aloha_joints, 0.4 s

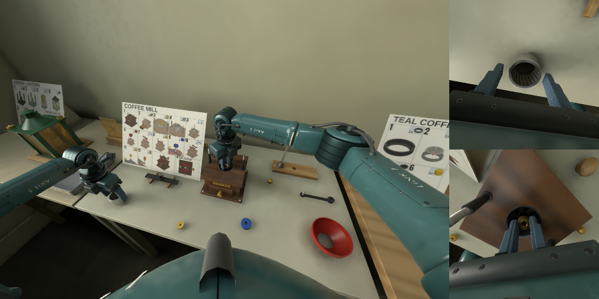R joints 80 10 -88 69 -100 87 23, 525 -22 115, 0 -1 -100, 59 -81 1, 20. L joints 41 63 -52 89 -110 83 3, 448 416 37, 0 0 -100, -29 -96 0, 70. Torso joints 422. Base. Head -2 41. Camera 113 -3 558, 75 -2 -66, -3 -100 0
[0.724, 1.098, -0.902, 1.546, -1.921, 1.447, 0.052, 0.64, 1.394, 0.181, -1.534, 1.207, -1.738, 1.526, 0.400, 0.18, 0.422, 0.000, 0.000, 0.000, -0.031, 0.719]

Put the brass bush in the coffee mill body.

[0.724, 1.098, -0.902, 1.546, -1.921, 1.447, 0.052, 0.64, 1.369, 0.176, -1.548, 1.191, -1.755, 1.498, 0.394, 0.00, 0.422, 0.000, 0.000, 0.000, -0.030, 0.719]
